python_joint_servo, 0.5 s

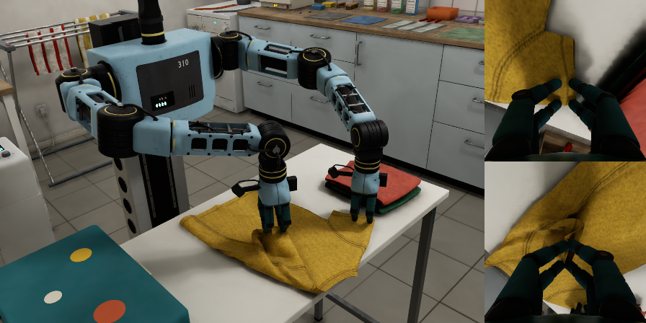R joints 89 12 -99 70 94 -80 -94, 523 -23 68, -3 2 -100, -88 48 3, 0, tips 18 -2 130, 19 9 133, -19 7 133, -19 -9 132. L joints 85 26 -104 55 96 -74 -32, 599 215 17, 0 -1 -100, -48 88 0, 9, tips 19 12 132, 19 -13 131, -19 -13 131, -19 13 131. Torso joints 662. Base. Camera 1142 -603 688, -69 55 -47, 65 76 -6
right.servo_j([1.549, 0.213, -1.736, 1.228, 1.638, -1.404, -1.633])
right.gripper.move(0.000)
right.move_thumb(0.018, -0.002, 0.130)
right.move_index(0.019, 0.009, 0.133)
right.move_middle(-0.019, 0.007, 0.133)
right.move_ring(-0.019, -0.009, 0.132)
left.servo_j([1.483, 0.457, -1.818, 0.965, 1.673, -1.286, -0.562])
left.gripper.move(0.009)
left.move_thumb(0.019, 0.012, 0.132)
left.move_index(0.019, -0.013, 0.131)
left.move_middle(-0.019, -0.013, 0.131)
left.move_ring(-0.019, 0.013, 0.131)
torso.move(0.662)
base.move(0.000, 0.000, 0.000)

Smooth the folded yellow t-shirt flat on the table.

right.servo_j([1.636, 0.236, -1.745, 1.187, 1.701, -1.446, -1.436])
right.move_thumb(0.019, 0.028, 0.108)
right.move_index(0.019, -0.038, 0.090)
right.move_middle(-0.019, -0.041, 0.088)
right.move_ring(-0.019, 0.038, 0.089)
left.servo_j([1.506, 0.450, -1.869, 0.964, 1.716, -1.264, -0.566])
left.gripper.move(0.010)
left.move_thumb(0.018, 0.013, 0.130)
left.move_ring(-0.019, 0.013, 0.132)
